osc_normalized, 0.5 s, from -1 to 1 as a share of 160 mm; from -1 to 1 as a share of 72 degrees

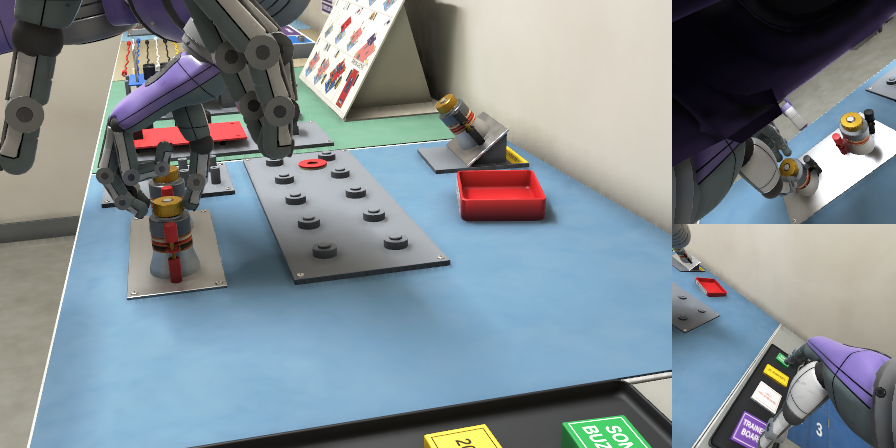R 450 -316 211, 0 0 -100, 100 0 0, 96, tips 15 -12 123, 21 106 124, 4 106 125, -13 107 122. L 454 34 69, -1 -1 -100, 100 -8 -1, 30, tips 15 -24 124, 24 -69 125, 6 -69 125, -10 -40 66. Base. Camera 457 -708 302, 20 92 -34, 97 -22 -4

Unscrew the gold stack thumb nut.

[0.000, 0.000, 0.000, 0.000, 0.000, 0.000, -1.00, 0.000, 0.000, 0.000, 0.000, 0.000, 0.000, 0.000, 0.000, 0.000, 0.000, 0.000, 0.000, 0.003, -0.002, 0.000, 0.001, -0.001, -0.005, 0.73, -0.003, -0.068, -0.001, 0.000, 0.062, 0.000, -0.001, 0.063, 0.001, 0.000, 0.000, 0.000, 0.000, 0.000, 0.000]
